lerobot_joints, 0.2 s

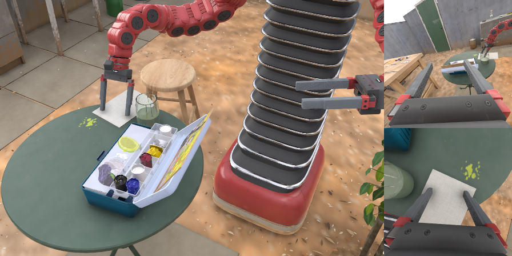R joints 29 8 14 23 46 -31 144, 564 -426 17, 44 9 -90, 20 -98 0, 80. L joints 76 15 -32 11 46 -35 92, 664 164 346, 38 -91 -13, -91 -35 -23, 80. Torso joints 653. Camera 1256 246 741, -66 -37 -65, -49 87 0
{"right_j1.pos": 28.7, "right_j2.pos": 8.0, "right_j3.pos": 14.4, "right_j4.pos": 22.5, "right_j5.pos": 45.5, "right_j6.pos": -30.9, "right_j7.pos": 144.0, "right_grip.pos": 100, "left_j1.pos": 76.4, "left_j2.pos": 15.4, "left_j3.pos": -31.7, "left_j4.pos": 11.4, "left_j5.pos": 45.7, "left_j6.pos": -34.8, "left_j7.pos": 92.4, "left_grip.pos": 100, "t1.pos": 652.6}

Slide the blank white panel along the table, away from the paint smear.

{"right_j1.pos": 28.2, "right_j2.pos": 7.9, "right_j3.pos": 14.5, "right_j4.pos": 22.4, "right_j5.pos": 45.3, "right_j6.pos": -30.9, "right_j7.pos": 143.2, "right_grip.pos": 100, "left_j1.pos": 76.4, "left_j2.pos": 15.4, "left_j3.pos": -31.7, "left_j4.pos": 11.3, "left_j5.pos": 45.7, "left_j6.pos": -34.7, "left_j7.pos": 92.4, "left_grip.pos": 100, "t1.pos": 652.2}
